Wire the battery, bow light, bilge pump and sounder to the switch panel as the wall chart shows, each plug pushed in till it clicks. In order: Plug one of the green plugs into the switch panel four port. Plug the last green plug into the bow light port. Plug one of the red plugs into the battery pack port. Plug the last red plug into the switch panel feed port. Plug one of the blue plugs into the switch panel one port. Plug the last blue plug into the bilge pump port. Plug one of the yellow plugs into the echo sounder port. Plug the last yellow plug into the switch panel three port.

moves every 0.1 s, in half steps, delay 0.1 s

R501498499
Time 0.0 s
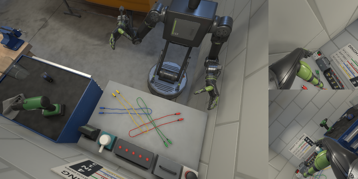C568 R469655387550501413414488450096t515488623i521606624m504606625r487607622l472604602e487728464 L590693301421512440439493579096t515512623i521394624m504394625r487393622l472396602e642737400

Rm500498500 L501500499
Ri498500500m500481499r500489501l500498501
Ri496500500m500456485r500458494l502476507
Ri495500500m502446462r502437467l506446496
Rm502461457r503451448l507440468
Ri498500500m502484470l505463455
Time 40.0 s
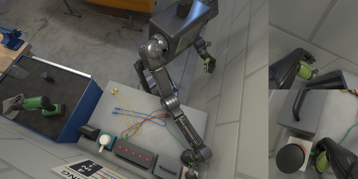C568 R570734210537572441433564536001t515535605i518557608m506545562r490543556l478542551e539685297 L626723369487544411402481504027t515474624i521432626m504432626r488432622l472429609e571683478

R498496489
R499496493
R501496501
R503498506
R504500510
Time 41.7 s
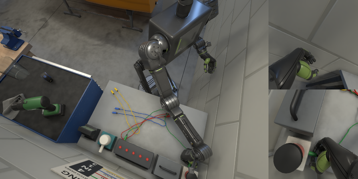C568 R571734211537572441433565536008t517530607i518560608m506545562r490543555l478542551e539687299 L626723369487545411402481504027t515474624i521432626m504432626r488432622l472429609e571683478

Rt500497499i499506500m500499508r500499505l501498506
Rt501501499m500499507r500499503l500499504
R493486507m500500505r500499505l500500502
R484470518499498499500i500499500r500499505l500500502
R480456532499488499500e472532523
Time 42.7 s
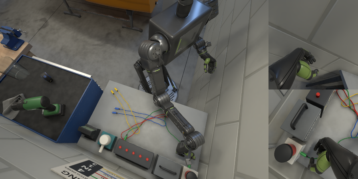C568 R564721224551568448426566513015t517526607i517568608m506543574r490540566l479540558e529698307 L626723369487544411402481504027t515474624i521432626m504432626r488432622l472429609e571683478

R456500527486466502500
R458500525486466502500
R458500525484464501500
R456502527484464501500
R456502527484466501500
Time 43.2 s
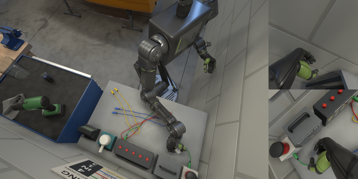C568 R553721232566563458426563478015t517526606i517568608m506543574r490540566l479539559e508706317 L626723369487544411402481504027t515474624i521432626m504432626r488432622l472429609e571683478

R458502525484466501500
R458502525484466504500e418496538
R458502525484466504500e419490536
R458504525486466502500e422486539
R459504524486466502500e426482538
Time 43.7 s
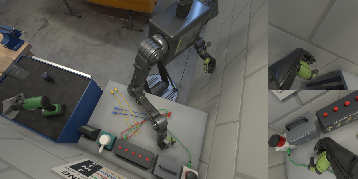C568 R541722240576559472437556446015t517526606i517568608m506543574r490540566l479539559e486706327 L626723369487544411402481504027t515474624i521432626m504432626r488432622l472429609e571682478

R459502524483466502500e428476537
R459504524483466502500
R459502524486466502500
R459502524486468502500
R459504524484468504500
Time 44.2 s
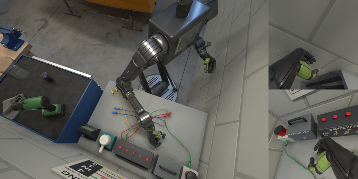C568 R530723247580559489457544421015t517526606i517568608m506543574r490540566l479539559e467699337 L626723369487544411402481504027t515474624i521432626m504432626r488432622l472429609e571682478

R462504524484466504500
R462504524484464504500
R461506525484464504500
R462506524486466505500
R462504524486466505500
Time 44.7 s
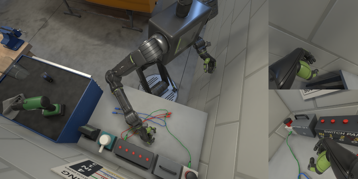C568 R518725255579561507485530406015t517526606i517568608m506543574r490540566l479539559e452687343 L626723369487544411402481504027t515474624i521432626m504432626r488432622l472429609e571682478

R464504525484466504500
R465504524486466502500
R464504525484466504500
R464504525484466504500
R465506527484464504500
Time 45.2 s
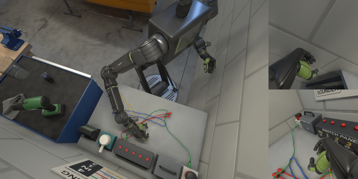C568 R507727262572566522515516402015t517526606i517568608m506543574r490540566l479539559e446681346 L626723369487544411402481504027t515474624i521432626m504432626r488432622l472429609e571683478

R465506527486464505500
R464506525486464505500
R465506524484466504500
R468504524484468504500
R471504524486470505500
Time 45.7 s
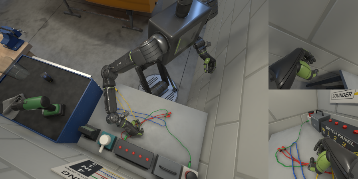C568 R496729270560573533545503411015t517526606i517568608m506543574r490540566l479539559e446681348 L626723369487544411402481504027t515474624i521432626m504432626r488432622l472429609e571683478

R480502516491480505500
hold
R500500500500498500500
hold
hold
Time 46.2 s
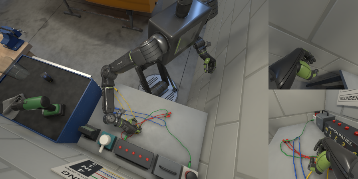C568 R492730273554576536556499417015t517526606i517568608m506543574r490540566l479539559e446681347 L626723369487544411402481504027t515474624i521432626m504432626r488432622l472429609e571683478

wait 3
R506500500
hold
R506498500
hold
hold
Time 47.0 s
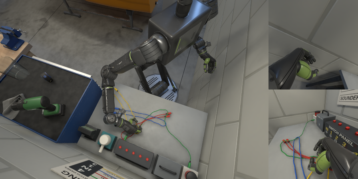C568 R492730273554576536556499417015t517526606i517568608m506543574r490540566l479539559e446681347 L626723369487544411402481504027t515474624i521432626m504432626r488432622l472429609e571683478

R501498499504500496500
R500496497509500489500
R502492496512498483500
R502492496514498479500
R502492496
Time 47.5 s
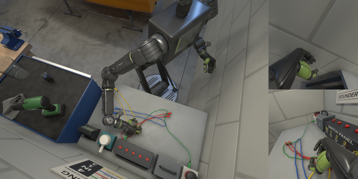C568 R492729273561568541557500418015t517526606i517568608m506543574r490540566l479539559e447682345 L626723369487544411402481504027t515474624i521432626m504432626r488432622l472429609e571683478

R503496497501498501500
R507498499492498512500
R507502499488500519500
R504502502487500518500
R503500500490498512500
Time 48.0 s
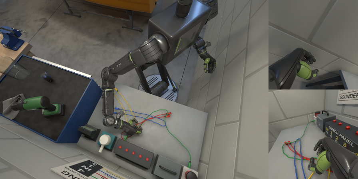C568 R493729272556573539557500418015t517526606i517568608m506543574r490540566l479539559e447681344 L626723369487544411402481504027t515474624i521432626m504432626r488432622l472429609e571683478

R503500500495500507500
hold
hold
hold
R528494510505504493500
R556490519508510488500
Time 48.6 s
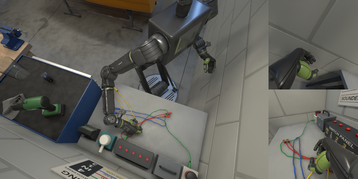C568 R493729272553576537557500418015t517526606i517568608m506543574r490540566l479539559e446681346 L626723369487544411402481504027t515474624i521432626m504432626r488432622l472429609e571683478

R577490527508514488500e507512531
R589492535509516489500
R593496536506516495500
R596500536503516500500
R596504536498516507500
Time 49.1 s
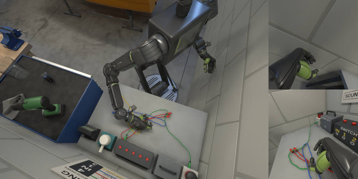C568 R514727280564568534547500412015t517526606i517568608m506543574r490540566l479539559e448684354 L626723369487544411402481504027t515474624i521432626m504432626r488432622l472429609e571683478

R593508536494516511500
R579508530494514514500e525524524
R561506522494512514500
R535504511495506510500
hold
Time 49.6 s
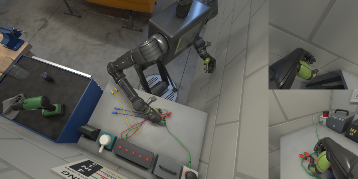C568 R536729288561575523534501406015t517526606i517568608m506543574r490540566l479539559e454689361 L626723369487544411402481504027t515474624i521432626m504432626r488432622l472429609e571683478

R501500499
hold
R503502500499500501500t500501500
R513504505497500508500t500504499i500496499m500500499
R525506507495500515500t500502500i500497500m500501500
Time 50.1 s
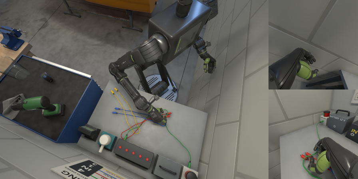C568 R537730288560577522534500406015t517526607i517568608m506543574r490540566l479539559e455690361 L626723369487544411402481504027t515474624i521432626m504432626r488432622l472429609e571683478

R538508509493500522500t501504498i501495498m500500499r500500499l500500499
R548510513490500528500t500499500i500500501m500500501r500500501l501500500
R552512515486500532500t500502499i500496499m500500499r500500499l500500499
R550514513487500533500t500499501i500502501m500500501r500500501l500500501
R542518510490500528500t500499501
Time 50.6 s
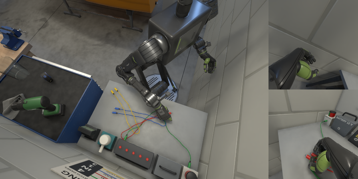C568 R547733291542590515534500406009t517529606i518564607m506543574r490540566l479539559e467700363 L626723369487545411402481504027t515474624i521432626m504432626r488432622l472429609e571683478

R532526508491500522500m500500501
R517534504495500513500
R501536499
R487528498
R480514496
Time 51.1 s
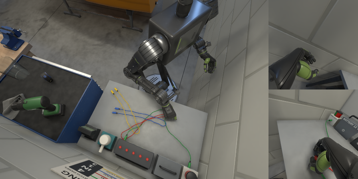C568 R553741293527596509533500406011t517529606i518566608m506543575r490540566l478539560e478705364 L626723369487544411402481504027t515474624i521432626m504432626r488432622l472429609e571683478

R478506493
R478508496
R485508498501500501500
hold
hold
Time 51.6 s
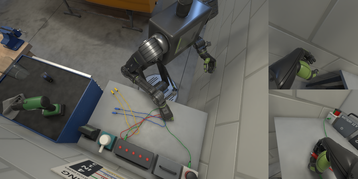C568 R548742292526596508534499406011t518529606i518566608m506543574r490540566l478539560e474703364 L626723369487544411402481504027t515474624i521432626m504432626r488432622l472429609e571683478

Rm499500500
hold
R493504498
R487498498m500500501r499501500
R483496496
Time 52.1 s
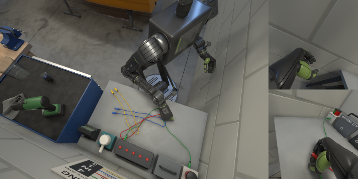C568 R548742292526596508534499406011t518529606i518566608m506543574r490540566l478539560e473703364 L626723369487544411402481504027t515474624i521432626m504432626r488432622l472429609e571683478

R485504498
R490510498
Rr501500500
Ri499499500m501500501
hold
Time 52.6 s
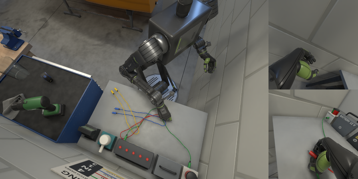C568 R545742292526596508534499406011t517528606i518566608m506543574r490541566l478539560e471702365 L626723369487544411402481504027t515474624i521432626m504432626r488432622l472429609e571683478

hold
Rm500501502
hold
hold
R497508500
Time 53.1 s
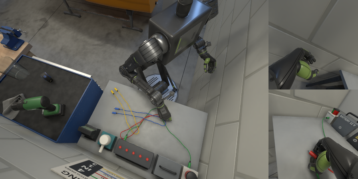C568 R545742292526596508534499406011t517528606i517566608m507543574r490541566l478539560e471702365 L626723369487544411402481504027t515474624i521432626m504432626r488432622l472429609e571683478

hold
Rt500505500i501495500m500500501
hold
Ri500495500
Rt500502500i500495500
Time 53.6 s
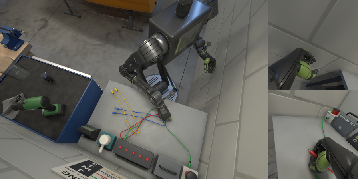C568 R545742292526596508534499406005t517532607i518562608m507543574r490541566l478539560e471702365 L626723369487544411402481504027t515474624i521432626m504432626r488432622l472429609e571683478

Rt500498500i500497500
Rt501505497i502492496m500500499r500500499l500500499
Rt502514492i503485491m500500497r500500497l501500497
Rt503520489i504481488m500500497
Rm500500497r500500497l501501497
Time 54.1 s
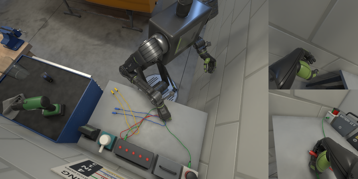C568 R545742292526596508534499406001t518534605i520557607m506544571r490541564l479539558e471702365 L626723369487544411402481504027t515474624i521432626m504432626r488432622l472429609e571683478

R499504501m500500497r500500497
Rm500500497l500500498
R499500499t503518490i504482489m500500497r499500497l500500498
Rm500500497l500500498
Rm500500497r500501497l500501498
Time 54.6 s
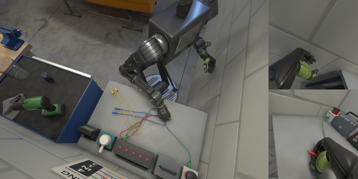C568 R545742292526596509534500406000t518535605i518557607m507544566r490541560l479540554e470701365 L626723369487544411402481504027t515474624i521432626m504432626r488432622l472429609e571683478

Rt502517491i504483490r500501497l500501498
Rt502518489i504481488m500501498l500501498
Rr500501498
Rl500501499
R504496499r500501499
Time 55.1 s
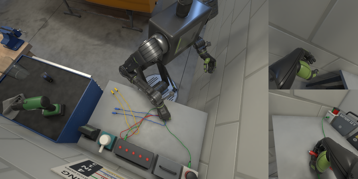C568 R545742292526596509533500406001t517535605i519557608m507545563r490542556l478541551e470701365 L626723369487544411402481504027t515474624i521432626m504432626r488432622l472429609e571683478

R518478499
R530462497502504496500t503517491i504483489r499501499
R525458488505516490500t502512494i502486493m500501499l500500499
R514464479508526485500t502508496i502490495e519510491
R505474473509530483500e505504487
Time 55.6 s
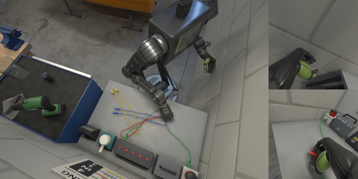C568 R549735291532594509525501403001t516535606i520557608m507545562r490543555l478542550e475704364 L626723369487544411402481504027t515474624i521432626m504432626r488432622l472429609e571683478

R497482470508530482500t502509496e509506495
R494488470508532482500m500499501l501500501e504504496
R494490470509532483500e505502493
R493490469509532483500e500500489
R494492470509532483500e505504490
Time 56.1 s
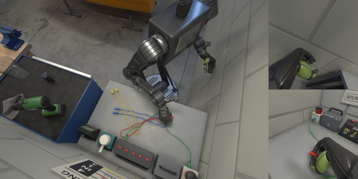C568 R549730283549587505497507400002t516534606i519557608m507545563r489543555l478542551e477705361 L626723369487544411402481504027t515474624i521432626m504432626r488432622l472429609e571682478

R494492470509534483500e506504489
R495492472509534483500e510506491
R495494472509532486500e509504486
R495496472509532486500e513506485
R497496470509534486500e512506483
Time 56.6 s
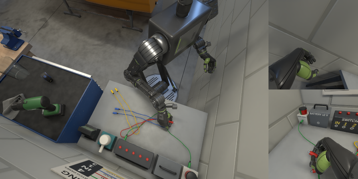C568 R547728274562578494468519407002t516534606i519557608m507545563r489543555l478542551e479707358 L626723369487544411402481504027t515474624i521432626m504432626r488432622l472429609e571683478

R498496472510534488500e522510485
R497496470510534488500e527512486
R498498472510534488500e522510482
R498500472510534488500e518508478
R500498470510534488500e517506474
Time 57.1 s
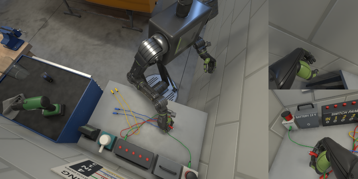C568 R546727266568570480443533424002t516534606i519557608m507545563r489543555l478542551e484709354 L626723369487544411402481504027t515474624i521432626m504432626r488432622l472429609e571683478

R500500470509534489500e520506471
R500500470510534491500e518504470
R501502472512534489500e529508473
R503502470512534489500e529506470
R503504470512534492500e527504464
